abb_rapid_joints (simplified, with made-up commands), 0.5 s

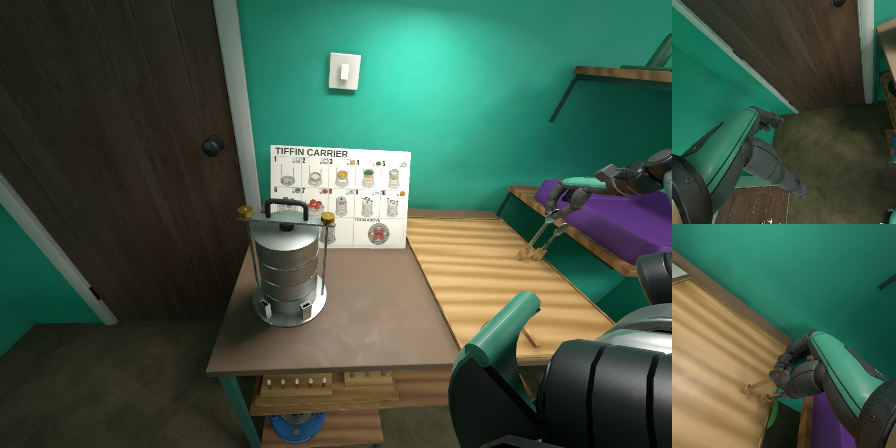R joints 143 103 -99 36 83 -69 -42, 229 -876 188, 9 -5 -99, 86 -51 10, 1, tips 15 37 124, 23 54 125, 6 52 125, -10 40 61, -21 39 55. L joints 72 55 -25 122 66 -111 43, 458 244 330, 0 0 -100, -100 0 0, 96, tips 15 12 123, 21 -106 124, 4 -106 125, -13 -107 122, -28 -104 102. Torso joints 232. Base. Head -35 29. Camera 136 -52 499, 64 -50 -59, -57 -82 8
T_ROB_R: MoveAbsJ [143.0,103.1,-98.6,36.1,82.7,-68.8,-41.7], v10, fine, tool0;
T_ROB_R: g_MoveTo 1.2;
T_ROB_R: Set_thumb [15.5,36.8,123.8];
T_ROB_R: Set_index [23.3,53.6,125.1];
T_ROB_R: Set_middle [6.0,52.4,124.9];
T_ROB_R: Set_ring [-9.7,40.0,60.6];
T_ROB_R: Set_little [-21.2,39.5,55.0];
T_ROB_L: MoveAbsJ [71.7,55.1,-25.2,122.1,66.0,-110.6,43.4], v10, fine, tool0;
T_ROB_L: g_MoveTo 96.0;
T_ROB_L: Set_thumb [15.1,12.0,123.1];
T_ROB_L: Set_index [21.1,-105.7,124.2];
T_ROB_L: Set_middle [4.0,-106.2,125.3];
T_ROB_L: Set_ring [-12.5,-106.9,121.5];
T_ROB_L: Set_little [-28.1,-104.4,102.2];
Set_torso [231.7];
Set_base [0.0,0.0,0.0];
Set_head [-35.1,29.4];

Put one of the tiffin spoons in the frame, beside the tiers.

T_ROB_R: MoveAbsJ [142.0,101.6,-95.4,35.1,81.0,-70.5,-41.5], v30, fine, tool0;
T_ROB_R: g_MoveTo 0.0;
T_ROB_R: Set_thumb [16.2,43.7,121.4];
T_ROB_R: Set_index [22.6,50.6,124.0];
T_ROB_R: Set_middle [6.4,49.0,123.6];
T_ROB_R: Set_ring [-9.7,41.0,57.7];
T_ROB_R: Set_little [-21.2,40.7,52.4];
Set_base [0.0,0.1,0.0];
Set_head [-35.0,29.4];
